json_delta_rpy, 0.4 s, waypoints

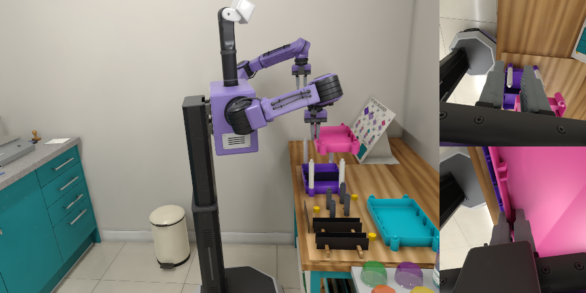R 412 39 1056, 0 0 -100, 98 -20 0, 10. L 439 360 1219, 0 0 -100, 96 -28 0, 25. Base. Camera -27 -1362 1550, 0 94 -33, 100 -4 -9

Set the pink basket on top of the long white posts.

{"right": {"position": {"x": -6.7, "y": 2.1, "z": -5.0}, "grip": 0.00}, "left": {"position": {"x": 0.4, "y": -0.1, "z": -0.4}}}
